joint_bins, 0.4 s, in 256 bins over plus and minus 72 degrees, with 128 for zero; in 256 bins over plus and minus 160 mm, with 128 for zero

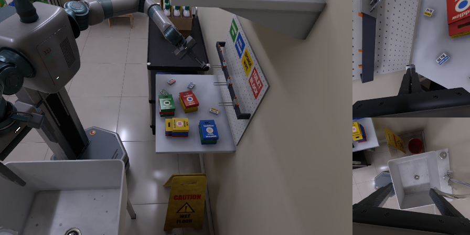R joints 2 114 21 118 -58 97 -146, 387 -462 406, 0 0 -100, 0 -100 0, 128. L joints 74 68 -82 114 38 -71 3, 682 467 156, 66 25 -71, -53 -51 -67, 3. Torso joints 767. Base. Camera 803 -638 974, -13 61 -78, 96 28 7

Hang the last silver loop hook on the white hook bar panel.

128 128 128 128 128 128 128 255 125 125 122 134 66 122 134 0 127 128 128 128
